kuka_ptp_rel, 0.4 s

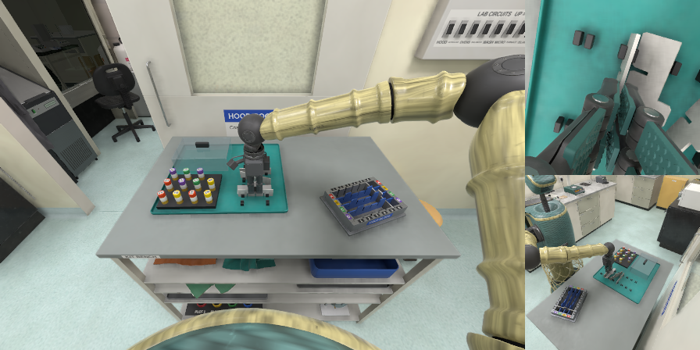R joints 113 14 69 107 108 70 -17, 621 134 46, 0 0 -100, 98 20 0, 2. Torso joints 558. Head 11 42. Camera 133 15 554, 73 14 -66, 19 -98 0

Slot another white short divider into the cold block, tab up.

PTP_REL {A1 0.47, A2 0.16, A3 0.38, A4 -0.02, A5 0.54, A6 0.45, A7 -0.20}
GRIP(0.0)
